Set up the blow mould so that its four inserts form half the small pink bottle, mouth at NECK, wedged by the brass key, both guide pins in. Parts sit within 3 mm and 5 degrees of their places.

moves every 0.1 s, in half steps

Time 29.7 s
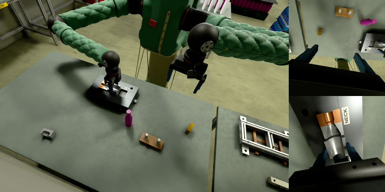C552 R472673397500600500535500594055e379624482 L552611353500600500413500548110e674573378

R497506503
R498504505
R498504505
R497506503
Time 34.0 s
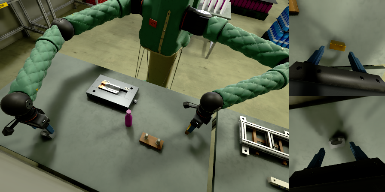C552 R397673326500600500404500526076e398613454 L583671338500600500560500580074e697600392

R502498504
hold
hold
R499512503 L499514503
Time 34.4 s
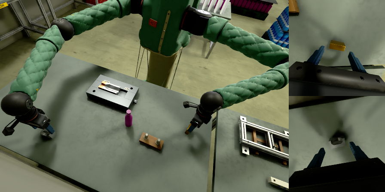C552 R397674326500600500404500526076e398614454 L583671338500600500560500580074e697600392

R497526503 L501532502500498500500
R498536505 L501542502e483502485
R500532504 L501538502
R500524504 L500526504
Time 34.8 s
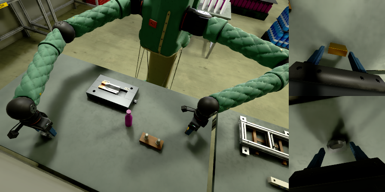C552 R397681326500600500404500526076e399618454 L583680338500600500559500580074e696600391

R499510503 L500514504
L500504504
hold
hold
hold
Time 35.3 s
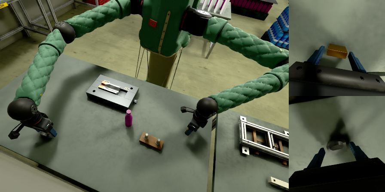C552 R397682326500600500404500526076e399618454 L583682338500600500559500580074e696601391

R500500504500500500460 L501498502500500500460
R500500504500500500460 L501498502500500500460
R499498503500500500460 L499498503500498500460
R499496503500500500460 L499496503500500500460
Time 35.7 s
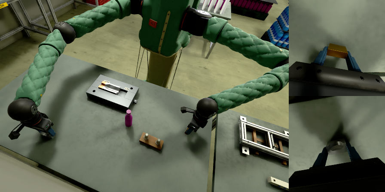C552 R397683326500600500404500526055e399618454 L583682338500600500559500581054e696601391

R500496504498500501490 L499496503500500500490
R500496504498500501490 L499496503500500500490
R499496503500500500490 L500496504500500500490
hold
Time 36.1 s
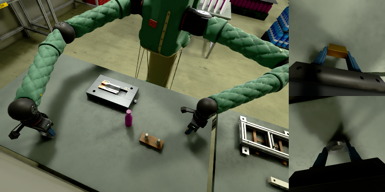C552 R397683326500600500404500526056e399618454 L583682338500600500559500581054e696601391

hold
L499496503
R500496504
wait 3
R502478504500502500500
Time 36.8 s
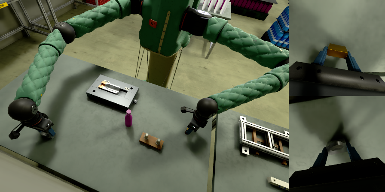C552 R397683326500600500404499527056e399618454 L583682338500600500559500581054e696601391

R502458506500506500500
R512432513499516498500
R527414524499528498500
R552416544500540500500
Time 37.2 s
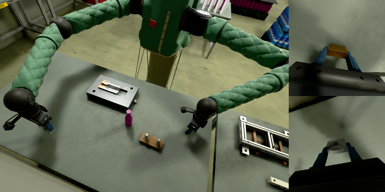C552 R401668329500600500409500541056e396613457 L583682338500600500559500581054e696601391

R577432562500548500500
R593452575499550498500
R599470579501550497500
R602482582501552497500
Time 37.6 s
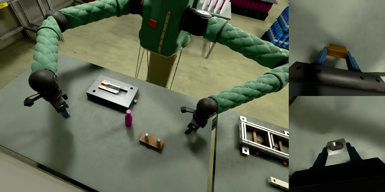C552 R421659345499600499431500572056e387610467 L583682338500600500559500581054e696601391

R601490580501552497500
R604494581501552497500
R606496585502552499500
R605498583502552499500
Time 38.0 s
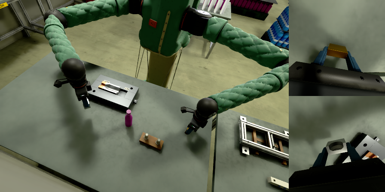C552 R443658362499600499463500593056e383611473 L583682338500600500559500581054e696601391

R604500581501552497500
R605502583501552497500
R603504583502552499500
R601508580502552499500e511516485
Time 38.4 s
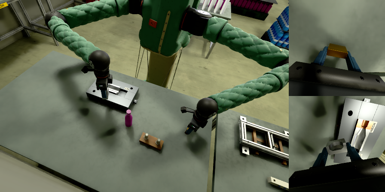C552 R466659379499600499501501600056e382614474 L583682338500600500559500581054e696601391

R598516577501552497500e516520481
R584526568501546497500e518526480
R565534554500538500500
R543536537500524500500
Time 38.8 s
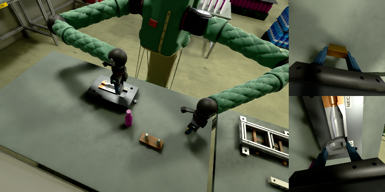C552 R482666391499600499533501595056e385618471 L583682338500600500559500581054e696601391

R524528521502512499500
R507514508
hold
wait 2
R498498505
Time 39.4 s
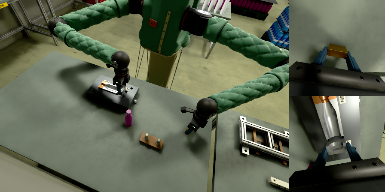C552 R484669392500600500535500593056e386621470 L583682338500600500559500581054e696601391

R495502504497500499500
R495506504
R495506504500500500500
R495506504
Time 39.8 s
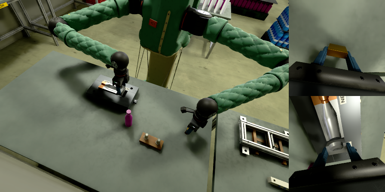C552 R483671393500600500535500593056e385622472 L583682338500600500559500581054e696601391

R497506503
R498506505
R498506505
R497506503
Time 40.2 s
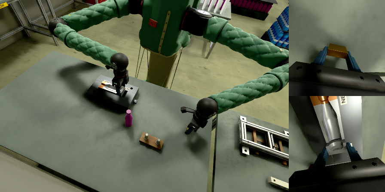C552 R483673393500600500535500594056e385623472 L583682338500600500559500581054e696601391

R499506503
R499506503
R497506503
R495504504
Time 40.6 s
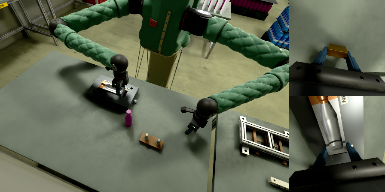C552 R482675393500600500535500594056e384624473 L583682338500600500559500581054e696601391

R497504503
R497506503
R497506503
R499504503
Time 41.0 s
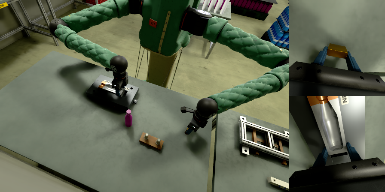C552 R482677393500600500535500594056e384625473 L583682338500600500559500581054e696601391

hold
hold
R499500503500500500515
hold
hold
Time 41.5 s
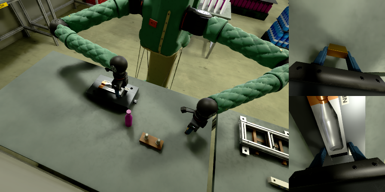C552 R482677393500600500535500594071e384625473 L583682338500600500559500581054e696601391

hold
hold
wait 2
R500480504 L499478503
R497460508 L497456503
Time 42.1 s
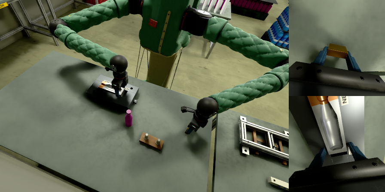C552 R482675393500600500535500594071e384624473 L583680338500600500559500581054e696601391

R486444519 L489426509500498500500
R471440535 L474404517499494498500
R449446562 L446402531499492498500
R429456581 L417416546500492500500e446472453
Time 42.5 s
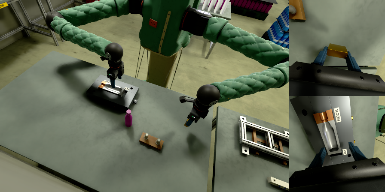C552 R474663403500600500536500593071e378619481 L575662342500600500556500583054e694597389

R420462591 L398442557500492500500e429466442
R417460594500500500500e448480612 L389462560500492500500e421470437
R422462594e454478616 L389478562500492500500e407476436
R422458594e459474622 L386482566501492502500e403476436
